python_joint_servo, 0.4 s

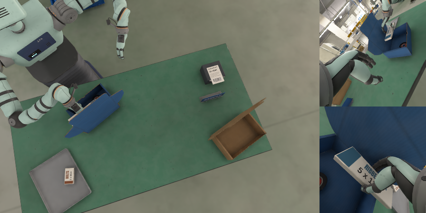R joints 73 33 -46 108 83 -129 115, 535 -45 134, 0 -1 -100, 100 -1 0, 51, tips 13 7 104, 17 70 105, 3 70 105. L joints 9 94 19 117 132 -68 2, 446 322 242, 12 -12 -98, -69 70 -17, 36, tips 12 -14 105, 18 -64 105, 4 -63 105. Torso joints 192. Base. Camera 999 100 1259, -18 17 -97, 67 74 0
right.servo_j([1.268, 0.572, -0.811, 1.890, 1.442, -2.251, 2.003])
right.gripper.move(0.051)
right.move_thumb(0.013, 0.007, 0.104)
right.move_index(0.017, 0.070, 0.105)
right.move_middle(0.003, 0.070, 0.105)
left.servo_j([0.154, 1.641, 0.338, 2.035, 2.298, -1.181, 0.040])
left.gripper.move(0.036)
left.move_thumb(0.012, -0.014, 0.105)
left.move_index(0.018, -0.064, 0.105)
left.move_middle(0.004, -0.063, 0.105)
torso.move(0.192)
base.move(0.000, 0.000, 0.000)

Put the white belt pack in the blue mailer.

right.servo_j([1.263, 0.465, -0.867, 1.783, 1.306, -2.160, 1.961])
right.gripper.move(0.036)
right.move_thumb(0.013, 0.017, 0.104)
right.move_index(0.018, 0.064, 0.105)
right.move_middle(0.003, 0.065, 0.104)
left.servo_j([0.155, 1.641, 0.337, 2.037, 2.297, -1.180, 0.042])
left.move_thumb(0.013, -0.015, 0.105)
left.move_middle(0.004, -0.064, 0.105)
